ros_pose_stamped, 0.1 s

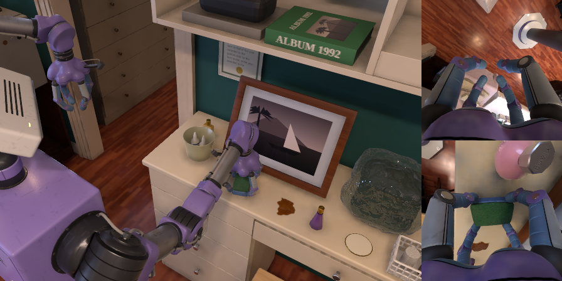R 730 -145 889, 8 1 -100, 91 -41 7, 88, tips 0 -53 179, 54 0 179, 0 54 179, -55 0 179. L 444 406 1199, 0 0 -100, 0 -100 0, 39, tips 0 30 179, 29 0 179, 0 -29 179, -29 0 179. Camera -156 -621 1937, 63 45 -64, 59 -81 1
right_pose: {position: {x: 0.7296, y: -0.1445, z: 0.8889}, orientation: {x: 0.838, y: 0.544, z: 0.039, w: 0.018}}
right_gripper: {position: 0.0879}
right_thumb: {thumb_x: 0.0000, thumb_y: -0.0532, thumb_z: 0.1791}
right_index: {index_x: 0.0543, index_y: -0.0001, index_z: 0.1790}
right_middle: {middle_x: -0.0001, middle_y: 0.0543, middle_z: 0.1791}
right_ring: {ring_x: -0.0547, ring_y: 0.0002, ring_z: 0.1792}
left_pose: {position: {x: 0.4440, y: 0.4056, z: 1.1994}, orientation: {x: 1.000, y: 0.000, z: 0.000, w: 0.000}}
left_gripper: {position: 0.0395}
left_thumb: {thumb_x: 0.0000, thumb_y: 0.0299, thumb_z: 0.1788}
left_index: {index_x: 0.0292, index_y: 0.0000, index_z: 0.1788}
left_middle: {middle_x: 0.0000, middle_y: -0.0292, middle_z: 0.1788}
left_ring: {ring_x: -0.0292, ring_y: -0.0001, ring_z: 0.1788}

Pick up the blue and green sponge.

right_pose: {position: {x: 0.7296, y: -0.1445, z: 0.8928}, orientation: {x: 0.833, y: 0.551, z: 0.039, w: 0.017}}
right_gripper: {position: 0.0845}
right_thumb: {thumb_x: 0.0000, thumb_y: -0.0527, thumb_z: 0.1782}
right_index: {index_x: 0.0519, index_y: 0.0000, index_z: 0.1788}
right_middle: {middle_x: -0.0001, middle_y: 0.0519, middle_z: 0.1788}
right_ring: {ring_x: -0.0518, ring_y: 0.0000, ring_z: 0.1788}
left_index: {index_x: 0.0295, index_y: 0.0000, index_z: 0.1789}
left_middle: {middle_x: 0.0000, middle_y: -0.0295, middle_z: 0.1789}
left_ring: {ring_x: -0.0295, ring_y: 0.0000, ring_z: 0.1789}
